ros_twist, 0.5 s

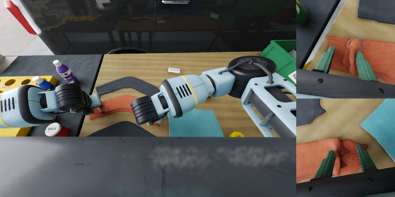R 381 -31 36, 37 -21 -91, -49 -87 0, 47. L 413 271 37, 32 11 -94, 34 -94 1, 47. Base. Head 0 58. Camera 164 0 518, 53 0 -85, 0 -100 0

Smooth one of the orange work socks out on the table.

right_twist: {linear: {x: -0.003, y: -0.007, z: 0.098}, angular: {x: 0.00, y: 0.00, z: 0.00}}
right_gripper: {position: 0.051}
left_twist: {linear: {x: -0.002, y: 0.008, z: 0.097}, angular: {x: 0.00, y: 0.00, z: 0.00}}
left_gripper: {position: 0.050}
cmd_vel: {linear: {x: 0.000, y: 0.000}, angular: {z: 0.000}}
head: {pan: 0.00, tilt: 0.00}
